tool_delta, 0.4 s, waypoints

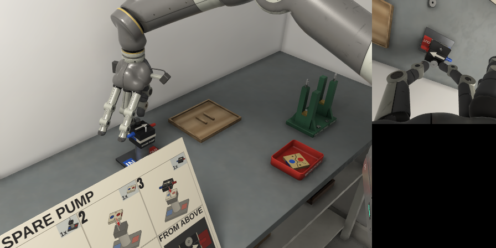R -124 647 970, 0 100 1, -42 0 -91, 23, tips 0 -24 176, 30 124 157, 0 22 178, -30 125 157. Base. Camera 803, 2 57 82, 100 -3 0

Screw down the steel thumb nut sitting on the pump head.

R501500504500500413501t500500500i500501499m500500500r500500500 B500500500
